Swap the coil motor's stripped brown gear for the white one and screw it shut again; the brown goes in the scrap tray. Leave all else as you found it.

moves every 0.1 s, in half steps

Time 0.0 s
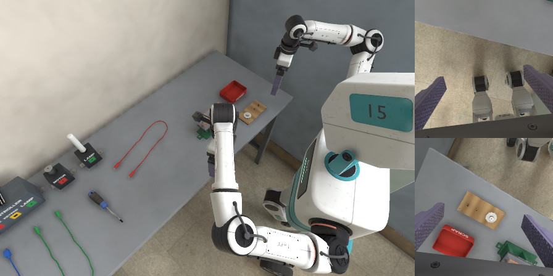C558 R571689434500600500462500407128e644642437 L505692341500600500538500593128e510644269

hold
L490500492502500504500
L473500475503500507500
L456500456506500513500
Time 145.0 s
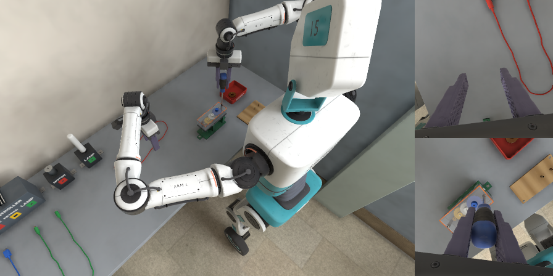C558 R510689430499600499599500483029e584613444 L436707368500600500433500574054e445650293

R500502500500564500500e501480484
R500502500500522500500
hold
hold
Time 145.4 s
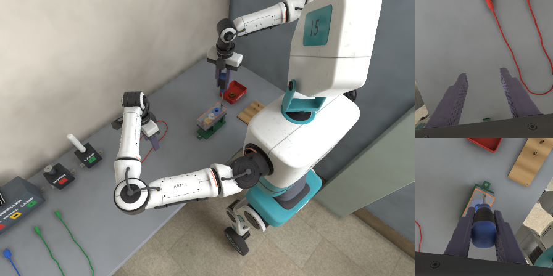C558 R510690430499600499589501455029e584611442 L436707368500600500433500574054e445650293

R500494500500490500500
R500488500500476500500
R498488501500442500500
R500496500500406500500
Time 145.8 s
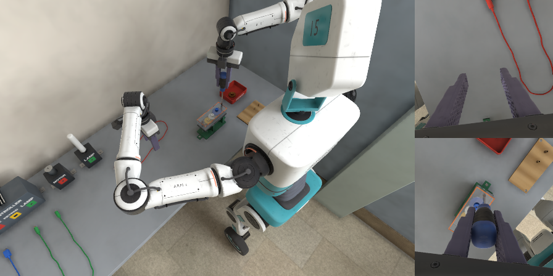C558 R510688430499600499597500477029e584612443 L436707368500600500433500574054e445650293

R500500500500392500500
R500500500500390500500
R500498500500390500500e494524516
R500500500500390500500
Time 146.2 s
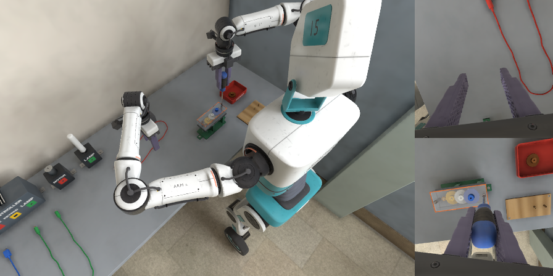C558 R510688430501600499582500557029e583619448 L436707368500600500433500574054e445650293

R500500500500388500500
R500500500500388500500
R498500501498390501500e495520509
R500500500498390501500
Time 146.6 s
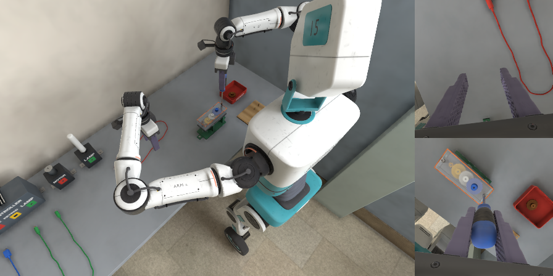C558 R510688430501600500521500598029e582624450 L436707368500600500433500574054e445650293

R501498502500388500500
R500500500500388500500
R499500498500390500500
R500500500500390500500e496516506
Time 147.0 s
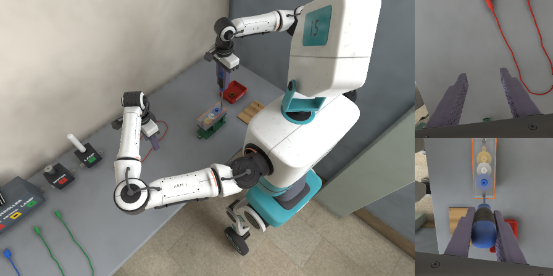C558 R510688430501600501432500573029e580629453 L436707368500600500433500574054e445650293

R500500500500388500500
R500500500500388500500
R500500500500390500500
R500500500500390500500
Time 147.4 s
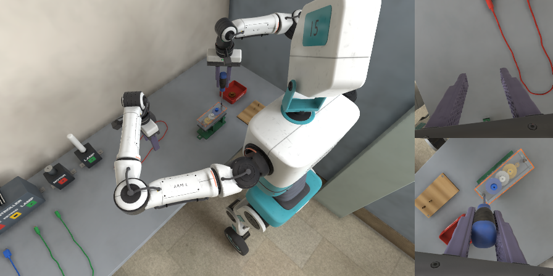C558 R510688430500600501400500496029e580634454 L436707368500600500433500574054e445650293

R502500499499388498500e498514505
R500500500500388500500
R500500500500390500500
R500500500502398499500
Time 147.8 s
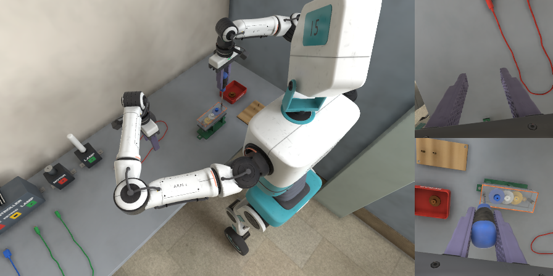C558 R510688430499600501438500422029e579637456 L436707368500600500433500574054e445650293

R499506498500436500500
R499512498500486500500
R500510500500544500500
R500504500500590500500e505486498
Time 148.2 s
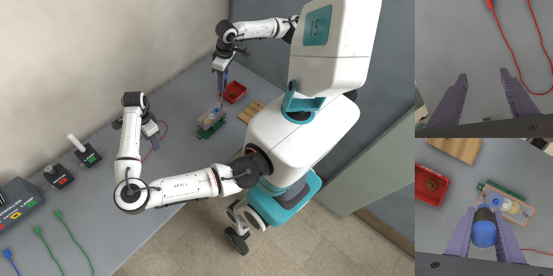C558 R510690430499600501448501415029e579639456 L436707368500600500433500574054e445650293

R500502500500610500500
R500502500500614500500
R500502500500612500500
R500502500500612500500e504480494
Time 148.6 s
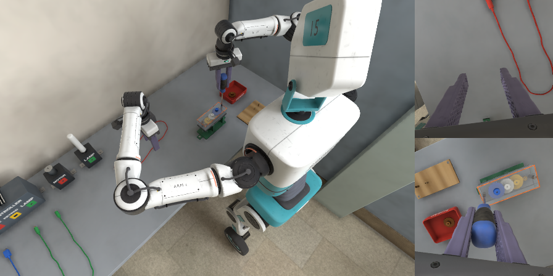C558 R510690430500600501401500483029e579635455 L436707368500600500433500574054e445650293

R500502500500614500500
R500502500500614500500
R500502500500612500500
R500502500500612500500e505476491
